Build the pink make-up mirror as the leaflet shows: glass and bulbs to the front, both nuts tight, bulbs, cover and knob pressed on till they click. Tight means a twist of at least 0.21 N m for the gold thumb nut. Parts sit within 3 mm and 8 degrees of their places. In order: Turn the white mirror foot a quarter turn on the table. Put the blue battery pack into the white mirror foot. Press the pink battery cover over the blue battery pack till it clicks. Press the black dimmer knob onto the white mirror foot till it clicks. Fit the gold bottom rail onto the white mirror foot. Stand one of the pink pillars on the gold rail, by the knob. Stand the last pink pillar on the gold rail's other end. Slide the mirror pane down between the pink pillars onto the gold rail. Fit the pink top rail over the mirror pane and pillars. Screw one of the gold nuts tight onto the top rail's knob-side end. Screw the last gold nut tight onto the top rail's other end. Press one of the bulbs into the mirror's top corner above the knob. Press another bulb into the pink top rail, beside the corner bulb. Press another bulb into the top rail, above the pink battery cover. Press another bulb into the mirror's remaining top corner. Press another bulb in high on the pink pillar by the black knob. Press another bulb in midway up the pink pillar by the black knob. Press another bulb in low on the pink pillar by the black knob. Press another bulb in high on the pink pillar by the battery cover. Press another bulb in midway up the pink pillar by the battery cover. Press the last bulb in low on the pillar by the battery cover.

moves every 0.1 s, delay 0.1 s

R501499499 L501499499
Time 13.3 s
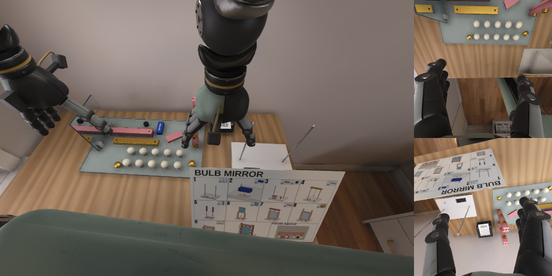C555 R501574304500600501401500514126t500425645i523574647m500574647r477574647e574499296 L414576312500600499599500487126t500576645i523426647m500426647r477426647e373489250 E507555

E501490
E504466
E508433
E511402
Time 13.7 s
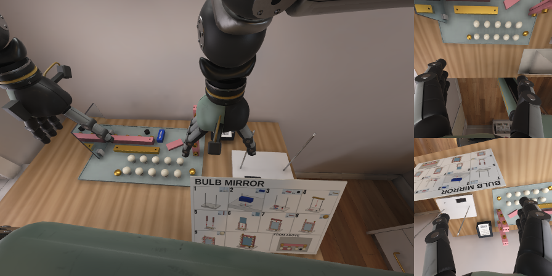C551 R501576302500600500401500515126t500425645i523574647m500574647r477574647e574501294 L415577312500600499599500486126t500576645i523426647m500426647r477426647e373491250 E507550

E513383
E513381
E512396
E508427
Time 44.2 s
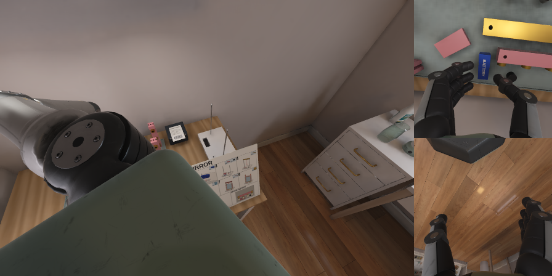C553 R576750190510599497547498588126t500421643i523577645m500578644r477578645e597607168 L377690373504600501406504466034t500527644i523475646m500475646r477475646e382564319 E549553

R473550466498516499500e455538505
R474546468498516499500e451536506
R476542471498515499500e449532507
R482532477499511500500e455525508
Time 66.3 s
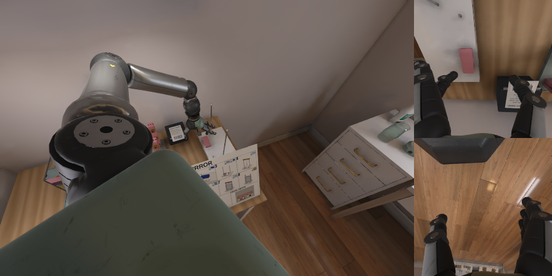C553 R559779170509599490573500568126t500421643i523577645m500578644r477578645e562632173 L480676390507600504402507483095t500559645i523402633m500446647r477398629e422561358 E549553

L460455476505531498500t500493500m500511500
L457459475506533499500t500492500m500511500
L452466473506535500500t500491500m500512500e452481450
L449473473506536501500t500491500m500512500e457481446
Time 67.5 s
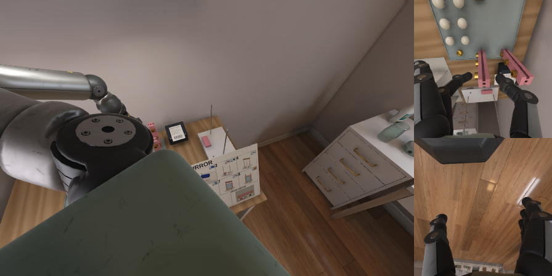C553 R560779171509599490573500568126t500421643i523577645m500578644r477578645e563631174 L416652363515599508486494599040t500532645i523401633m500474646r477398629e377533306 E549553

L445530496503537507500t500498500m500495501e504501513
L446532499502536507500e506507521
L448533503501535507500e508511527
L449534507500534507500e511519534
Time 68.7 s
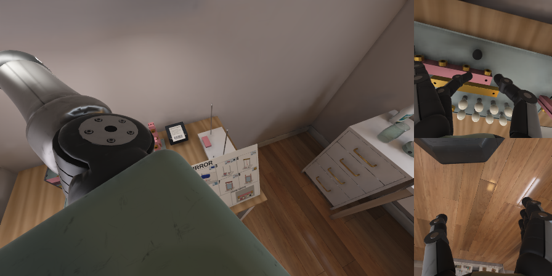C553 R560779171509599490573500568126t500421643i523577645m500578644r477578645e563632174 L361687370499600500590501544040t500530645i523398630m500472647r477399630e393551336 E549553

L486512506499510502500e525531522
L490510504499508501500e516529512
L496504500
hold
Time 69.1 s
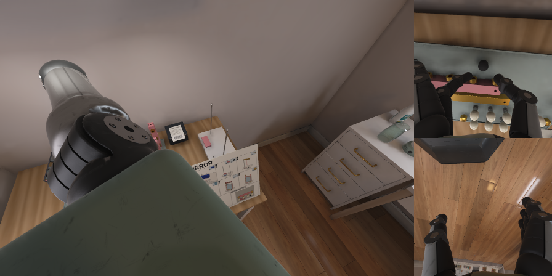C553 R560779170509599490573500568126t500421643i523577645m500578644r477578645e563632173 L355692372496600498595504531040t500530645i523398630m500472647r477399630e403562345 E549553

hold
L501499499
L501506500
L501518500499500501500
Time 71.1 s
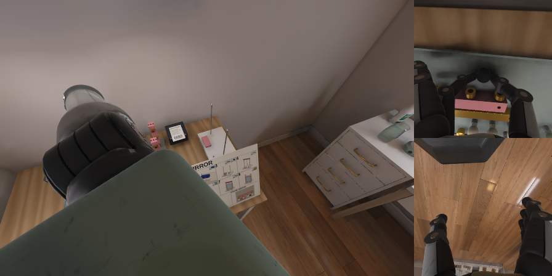C553 R560779170509599490573500568126t500421643i523577645m500578644r477578645e563632173 L355703373495600498595505531024t500522645i523400632m500481647r477401632e405577343 E549553

Lt500473487i500505504m500538477r500504504
L500492499t500475488i500506504m500535480r500506504
L500480499t500475488i500504503m500535480r500506505
L500473500t500475489i500502502r500507504
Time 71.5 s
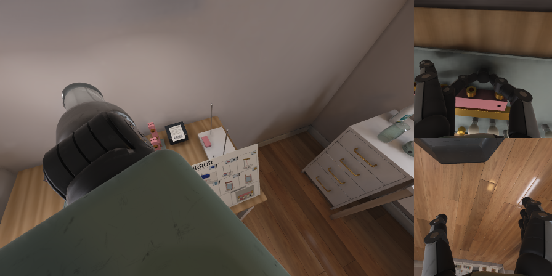C553 R560779170509599490573500568126t500421643i523577645m500578644r477578645e563632173 L354701373495600498595506531019t500520644i523409639m500483645r477407637e405576343 E549553

L500474499r500507504
L501481498i500501500r500507504
L501491498t500476489r500507504
Li500503502r500507504
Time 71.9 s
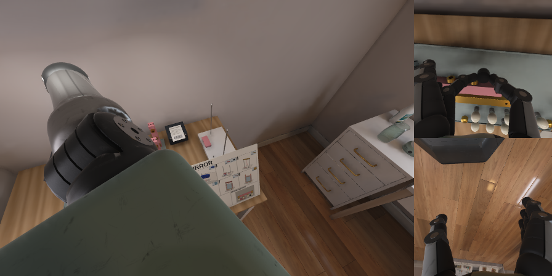C553 R560779171509599490573500568126t500421643i523577645m500578644r477578645e563632173 L355692373495600498595505531019t500520644i523412640m500483645r477415641e402562345 E549553

Li500505503m500535481
hold
L503496500500495500500i500502501
L509491501500488500500i500502501r500501500
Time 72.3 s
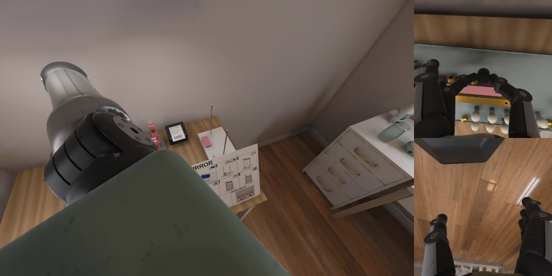C553 R560779170509599490573500568126t500421643i523577645m500578644r477578645e563632173 L355692372495600498595505532019t500520644i523416643m500483645r477420645e402562345 E549553

L517485501500480500500
Re500500500 L525479502500471500500e490468492
L529474503501465500500i500502501r500501500e490466490
L530472503500463500500
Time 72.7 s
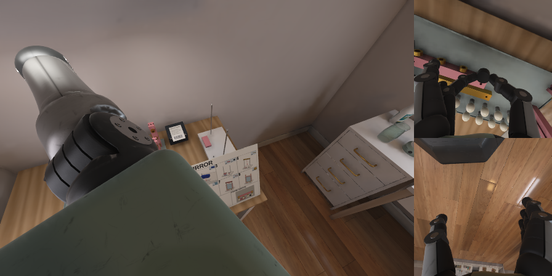C553 R560779170509599490573500568126t500421643i523577645m500578644r477578645e563632173 L363685373496600496577505563019t500520644i523417643m500483645r477421645e399551342 E549553

L532471503500462499500
L532470502500461499500
L532471502500461499500
L533470502500460499500
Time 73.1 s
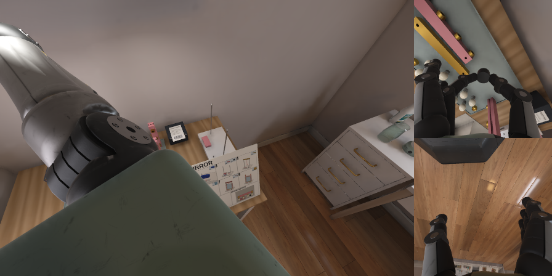C553 R560779170509599490573500568126t500421643i523577645m500578644r477578645e563632173 L377673375499600496530505595019t500520644i523419644m500483645r477422645e394538337 E549553

L532470501500461500500
L533469501500461500500
L534470500500462499500
L535471500500462499500e491494484
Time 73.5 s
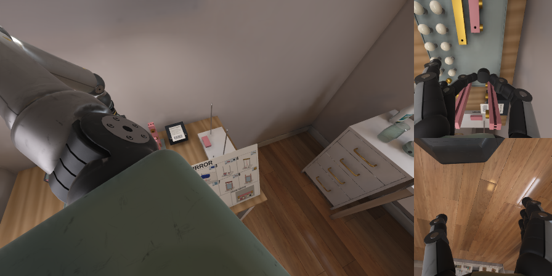C553 R560779170509599490573500568126t500421643i523577645m500578644r477578645e563632173 L392659375501600496471504596019t500520644i523419644m500483645r477422645e390530329 E549553

L536472500500462499500e492498486
L539473500500461499500e494499489
L540476498499461500500e496502494
L543478498499461500500
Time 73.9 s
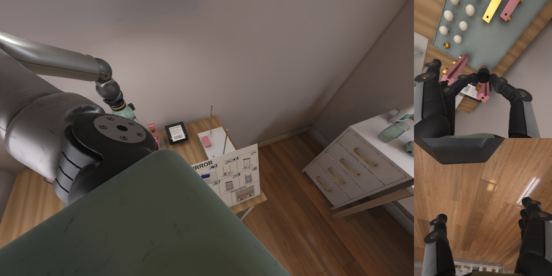C553 R560779171509599490573500568126t500421643i523577645m500578644r477578645e563632173 L408647376503600498423504564019t500520644i523419644m500483645r477422645e387527323 E549553

L546482498500461499500
L549488498500461499500
L555495496499461499500
L559503495499461499500
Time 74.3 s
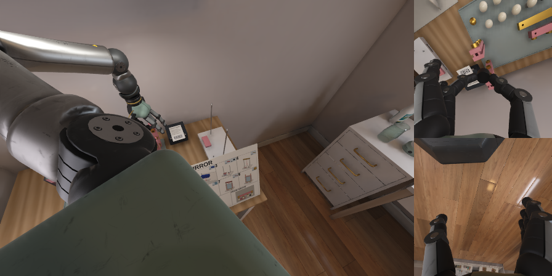C553 R560779171509599490573500568126t500421643i523577645m500578644r477578645e563631173 L428641375503600499401503510019t500520644i523419644m500483645r477422645e386530324 E549553

L560512495499464500500
L562520495499468500500
L559528494500473499500
L555533494500477499500
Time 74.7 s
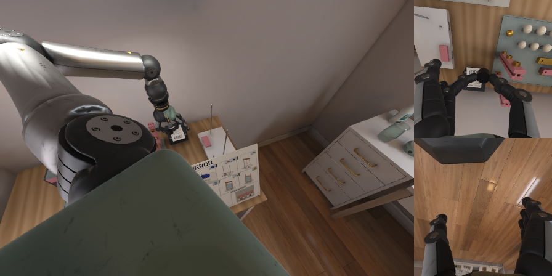C553 R559779171509599490573500568126t500421643i523577645m500578644r477578645e563631173 L454647373503600500408503461019t500520644i523419644m500483645r477422645e394541337 E549553

L552537493500480500500
L550540494500483500500
L548542494500486499500
L546545494500488499500
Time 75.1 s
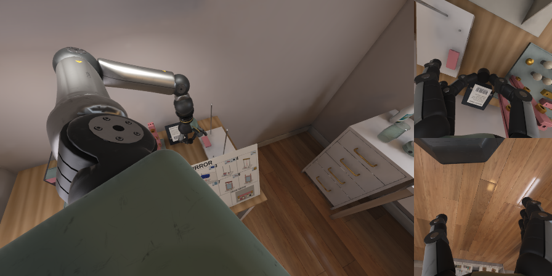C553 R559779170509599490573500568126t500421643i523577645m500578644r477578645e563631173 L477665370503600500423502436019t500520644i523419644m500483645r477422645e410556352 E549553

L543544494500490500500e544534517
L538541495501491500500
L531534496501493499500
L521525496500496499500
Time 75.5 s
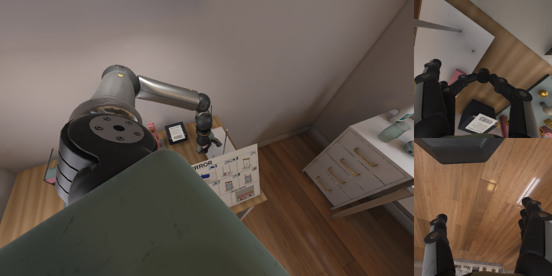C553 R559779170509599490573500568126t500421643i523577645m500578644r477578645e563631173 L495684368503600501433502425019t500520644i523419644m500483645r477422645e428571358 E549553

L512514497501498500500
L505505498
hold
hold
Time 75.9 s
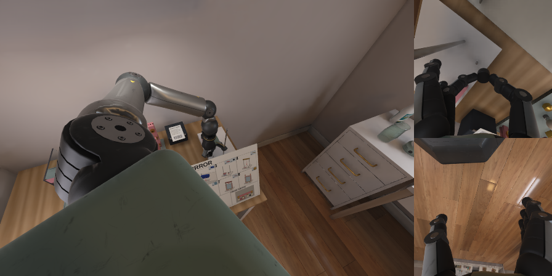C553 R559779170509599490573500568126t500421643i523577645m500578644r477578645e563631173 L499690367502600501436503424019t500520644i523419644m500483645r477422645e436577359 E549553

L506507502500500499500
L512514505501500498500
L511515504
L507512502
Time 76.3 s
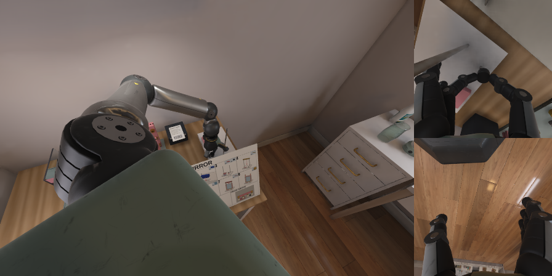C553 R559779170509599490573500568126t500421643i523577645m500578644r477578645e563631173 L503694369504600502436504424019t500520644i523419644m500483645r477422645e438580359 E549553

L502509500
L500506499
hold
hold
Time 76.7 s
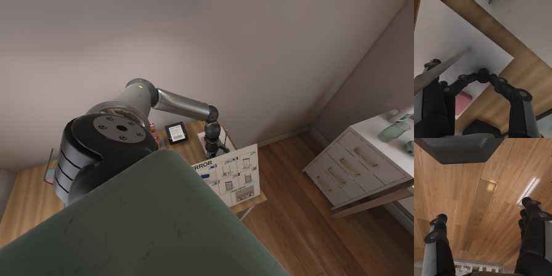C553 R559779170509599490573500568126t500421643i523577645m500578644r477578645e563631173 L504698369504600502436504424019t500520644i523419644m500483645r477422645e441582359 E549553

hold
L500502499
L500504499
L500505499
L499504499
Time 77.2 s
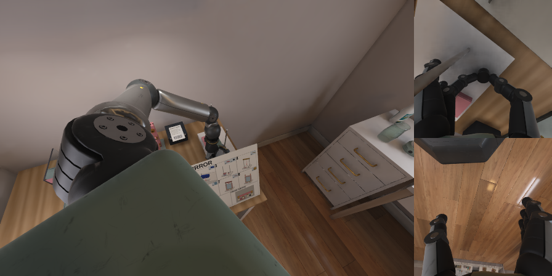C553 R559779170509599490573500568126t500421643i523577645m500578644r477578645e563631173 L504699369504600502436504424019t500520644i523419644m500483645r477422645e441583358 E549553

L499503499
hold
hold
L499499499
L499497499
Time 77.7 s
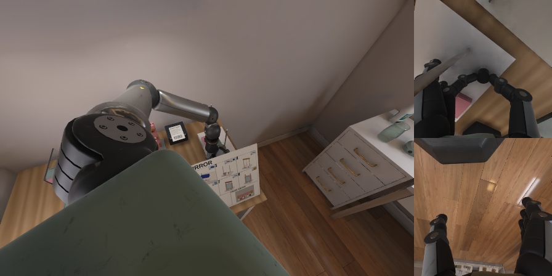C553 R559779171509599490573500568126t500421643i523577645m500578644r477578645e563632174 L504699369504600502436505424019t500519643i523419644m500483645r477422645e441584359 E549553

L499497499
hold
hold
Lt500485494i500501500m500531485
Lt500497502i500503501m500511498r500501501
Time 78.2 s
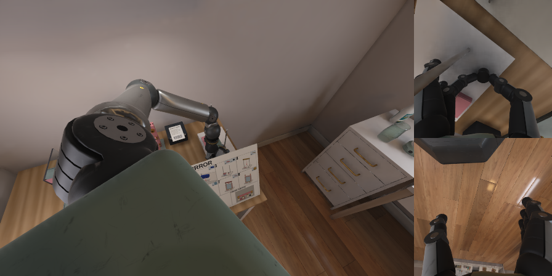C553 R559779170509599490573500568126t500421643i523577645m500578644r477578645e563631173 L504699369504600502436504424019t500519643i523419644m500483646r477422645e441583358 E549553

Lt500525508i500505502m500483506r500502501
Lt500548504i500505502m500454504r500503502
Lt500550498i500505501m500448499r500503501
Lt500537494i500503501
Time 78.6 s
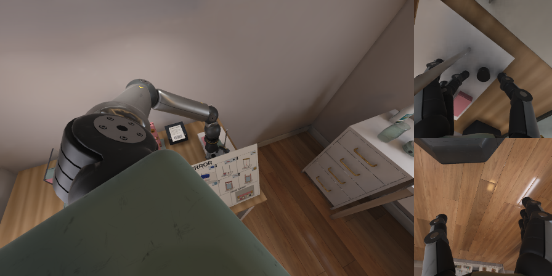C553 R559779170509599490573500568126t500421643i523577645m500578644r477578645e563631173 L504698369504600502436504424076t500548652i523424646m500454653r477424646e441583358 E549553

Lm500481495
Lt500508497
Lt500505498
L499492499t500499499i500504500m500503500r500504500
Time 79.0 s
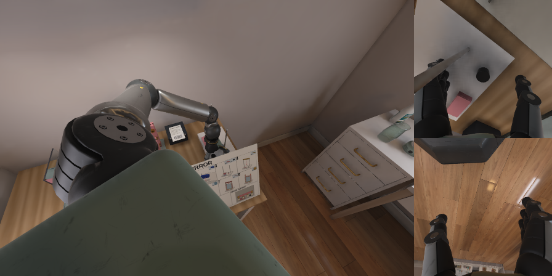C553 R559779170509599490573500568126t500421643i523577645m500578644r477578645e563631173 L504699369504600502436504424126t500573646i523426647m500427647r477426646e441583358 E549553

L498480498t500495499i500507500m500508500r500507500
L490470495t500491500i500509500m500510500r500509500
L477465491t500490500i500510500m500510500r500510500
L471457491502494499500t500491500i500510500m500510500r500510500
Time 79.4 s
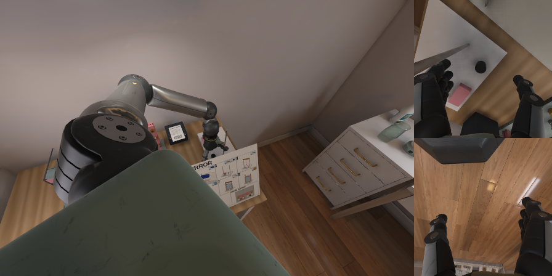C553 R559779170509599490573500568126t500421643i523577645m500578644r477578645e562631173 L500689368504600502436505424113t500567645i523435647m500436647r477435647e436579359 E549553

L472447494504486498500t500492500i500511500m500510500r500511500
L474441497506481497500t500494500i500511500m500510500r500511500
L473440497506479497500t500494500i500511500m500510500r500511500
L470443496506478497500t500493499i500511500m500510499r500511500
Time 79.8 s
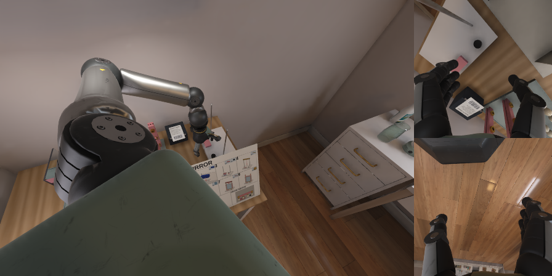C553 R559779170509599490573500568126t500421643i523577645m500578644r477578645e563631173 L489667366507599511454513412092t500558646i523449647m500449647r477448647e419565356 E549553

L466443495506477496500t500492499i500511500m500510499r500511500
L461447493505477496500t500491499i500511500m500511500r500511500
L456452491504477496500t500491500i500511500m500511500r500511500e459465462
L460462491503481497500t500490500i500511500m500512500r500511500
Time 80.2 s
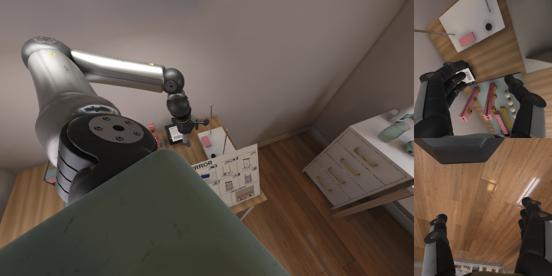C553 R559779170509599490573500568126t500421643i523577645m500578644r477578645e563631173 L473643365507597522487523404071t500550645i523462647m500461647r477462647e402548346 E549553

L472478493502488498500t500490500i500505500m500505500r500505500
L481489495501492499500t500490500i500504500m500505500r500504500
L484492496500494499500t500490500e485499480
L483492496500494499500t500499500m500501500e483514478
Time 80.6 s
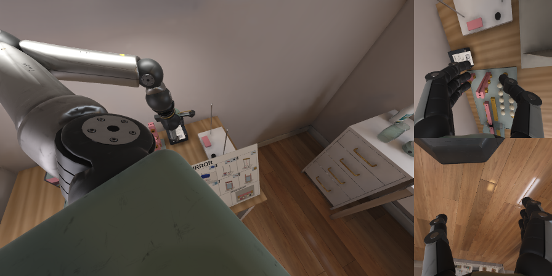C553 R559779171509599490573500568126t500421643i523577645m500578644r477578645e563632174 L461634363506596526505526403051t500539645i523469647m500470647r477469647e391539333 E549553

L482491496501494499500t500493499i500506499m500505499r500506499e480527475
L481491494501494499500t500498500i500501500m500501500r500501500e482532474
L469494490500491498500t500495500e479514460
L451498486499486498500t500494499i500501500m500502500r500501500e475483440
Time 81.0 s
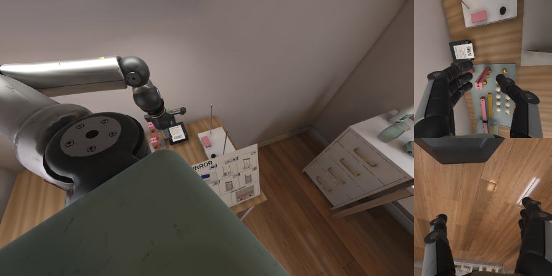C553 R559779170509599490573500568126t500421643i523577645m500578644r477578645e563632173 L450631360505596527518526405043t500533645i523472647m500472646r477472647e380549316 E549553

L440504484499486498500t500497500i500499500m500499500r500499500e480473432
L437512484498488499500e485485433
L442522486497491499500e491499445
L444531488496494500500e495505458
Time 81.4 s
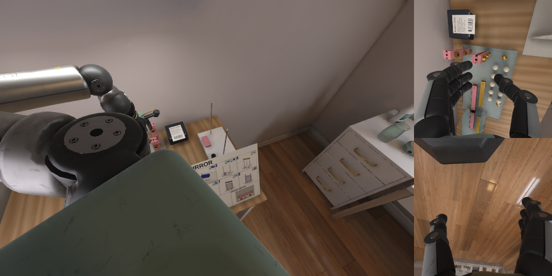C553 R560779171509599490573500568126t500421643i523577645m500578644r477578645e563631174 L427635355503597525534522409041t500530645i523472647m500472646r477472647e373542296 E549553

L448538491495496501500e498506477
L452542492495497502500e500503494
L455546493494499503500e499507502
Re498500501 L458548493494501503500
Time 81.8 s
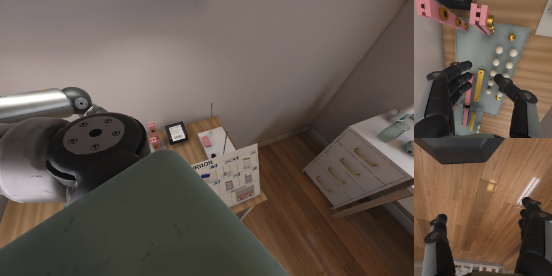C553 R560779171509599490573500568126t500421643i523577645m500578644r477578645e564631173 L405652351500598517539516409041t500530645i523471647m500471646r477471647e372543284 E549553

L461551495494502503500
L463553496494502504500
L468550498494503504500
L472548499494504504500
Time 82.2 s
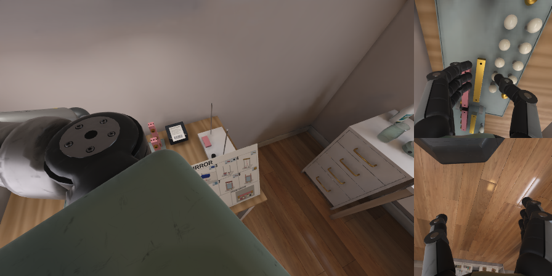C553 R560779171509599490573500568126t500421643i523577645m500578644r477578645e563632174 L388675350496600508536509407041t500530645i523471647m500471646r477471647e372552291 E549553

L478539500496503504500
L485526501497502502500
L492513500
L498503499500501501500
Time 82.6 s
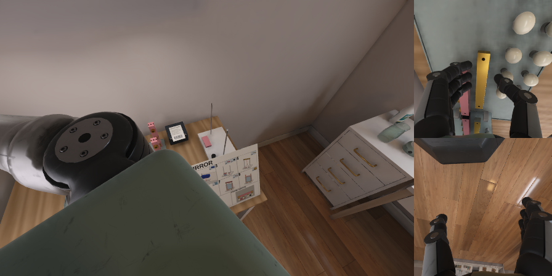C553 R560779170509599490573500568126t500421643i523577645m500578644r477578645e563632173 L379691350493600502531504405041t500530645i523471647m500471646r477471647e375560302 E549553

hold
hold
hold
hold
hold
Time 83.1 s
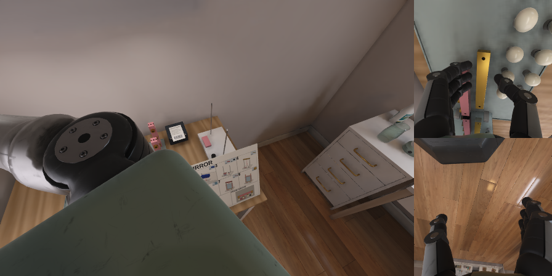C553 R560779171509599490573500568126t500421643i523577645m500578644r477578645e563632174 L379691350492600502531504405041t500530645i523471647m500471646r477471647e375561303 E549553

L502500499
hold
hold
L502507500t500499500i500501500r500501500
L502516500m500501500e503517503
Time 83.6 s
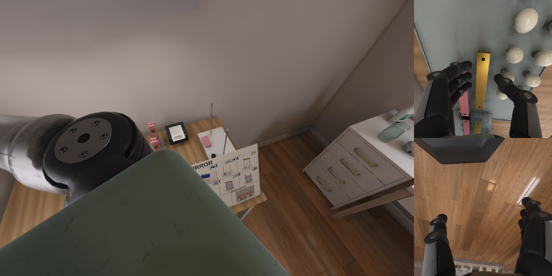C553 R560779171509599490573500568126t500421643i523577645m500578644r477578645e563632174 L379691350492600502531504405041t500530645i523471647m500471646r477471647e375561303 E549553

L501519500499499500500e503528493
L501518498e503534483
L501516498e504530483
L501512498e505525488
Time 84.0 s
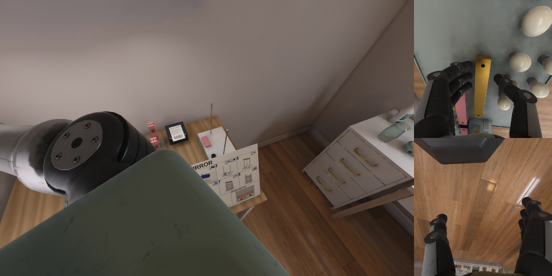C553 R560778171509599490573500568126t500421643i523577645m500578644r477578645e564631173 L380699350492600501531503405040t500530645i523472647m500472646r477472647e376571300 E549553

L501506499
hold
Lr500497501
hold
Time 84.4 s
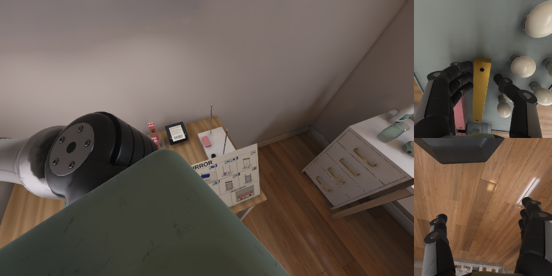C553 R559779171509599490573500568126t500421643i523577645m500578644r477578645e563632174 L380702351491600502531504405040t500530645i523472647m500472646r477474646e377578297 E549553

Lt500498500i500502500m500501500r500498501
Lt500495500i500505500m500505500
Li500505500r500499500
Lt500495500i500505500m500505500
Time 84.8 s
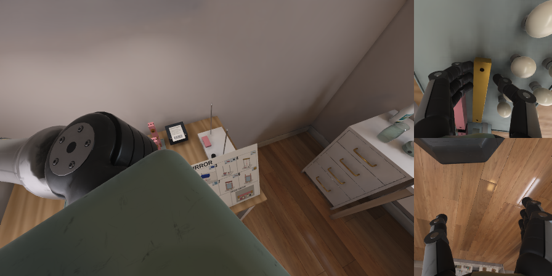C553 R559779171509599490573500568126t500421643i523577645m500578644r477578645e563632174 L380702350491600502531504405035t500527645i523475647m500475646r477474646e377578297 E549553

Lt500495500i500506500m500505500
Lt500495500i500506500m500505500
Lt500498500i500502500m500501500
Lt500490497i500506498m500505499r500504500
Lt500479491i500512496m500511496r500510498
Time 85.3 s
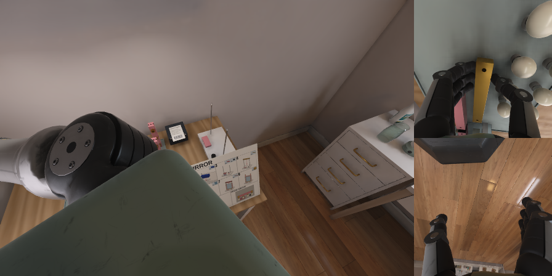C553 R559779171509599490573500568126t500421643i523577645m500578644r477578645e563632174 L380702350491600502531504405027t500523645i523479647m500478647r477475646e377578297 E549553

Lt500471485i500516493m500516494r500515496
L501499500t500472486i500517493m500516494r500512496
L501489500t500472486i500518493m500517494r500513496
L500478500i500518494
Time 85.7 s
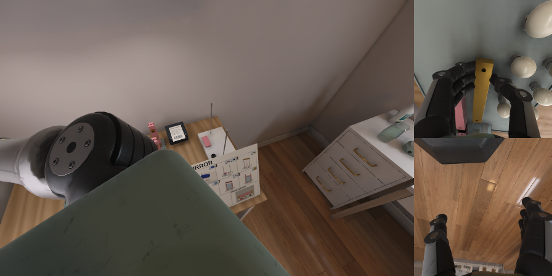C553 R560779171509599490573500568126t500421643i523577645m500578644r477578645e563632174 L380702350492600501531504405024t500521644i523480646m500479646r477478645e378578297 E549553

L498471500
L495470502
L485479510t500473487m500519493r500507498
L476492516
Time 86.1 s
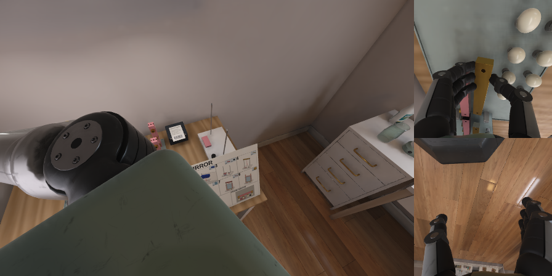C553 R560779171509599490573500568126t500421643i523577645m500578644r477578645e563632174 L378691351492600501531504405024t500520644i523480647m500478647r477481645e375571295 E549553

L473502518
L475507516
L485510510501501501500
L495511504
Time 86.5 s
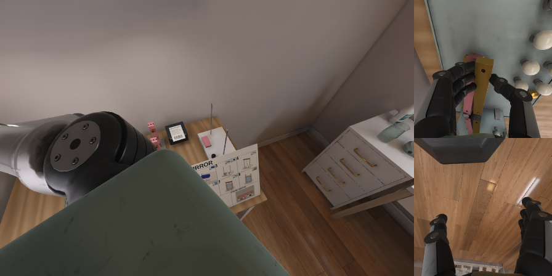C553 R560779170509599490573500568126t500421643i523577645m500578644r477578645e563632173 L367692358492600501531503405024t500520644i523480647m500478647r477481645e377571301 E549553

L500506499
hold
hold
L500500500500500500500t500486495i500510497m500510497r500504499
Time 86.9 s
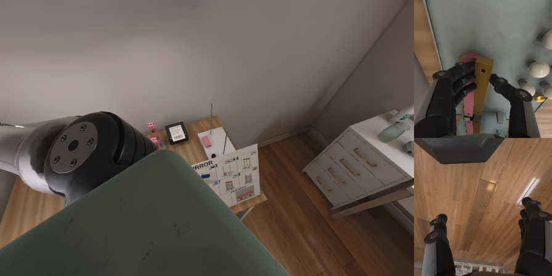C553 R560779171509599490573500568126t500421643i523577645m500578644r477578645e563632174 L367695359492600502531504405024t500520644i523480647m500478647r477481645e378573303 E549553

Lt500501500i500501500m500501500r500501500
Li500499500m500499500r500499500
hold
Lt500500499i500499500m500499500r500498500
Li500499500m500499500r500498500
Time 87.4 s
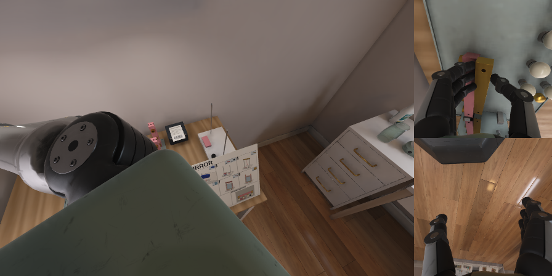C553 R560779171509599490573500568126t500421643i523577645m500578644r477578645e563632174 L367695359492600502531504405028t500522644i523478647m500477647r477481645e378573303 E549553

Lt500504500i500495500m500495500r500494501
Lt500510500i500491499m500492499r500490501
Lt500510501r500491501
Lt500507501r500494501
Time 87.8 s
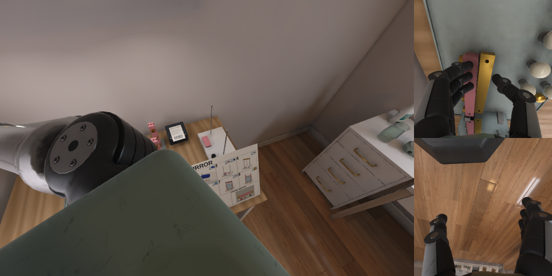C553 R560779171509599490573500568126t500421643i523577645m500578644r477578645e563632174 L367695359492600502531504405039t500528644i523472647m500471647r477474646e378573303 E549553

Lt500503501i500498500m500499500
hold
L495499497
L484499494501500499500e499504493
